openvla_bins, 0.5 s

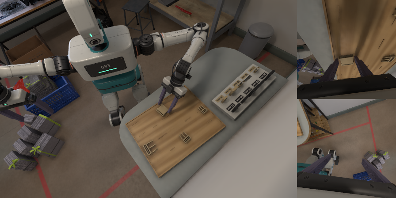R -520 74 718, 11 49 87, -97 25 -2, 128. L 93 43 887, -27 74 62, 68 60 -42, 65. Base. Camera 833, -11 -49 -87

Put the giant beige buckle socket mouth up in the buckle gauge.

128 128 128 128 128 128 255 129 131 132 128 128 128 50 128 128 128
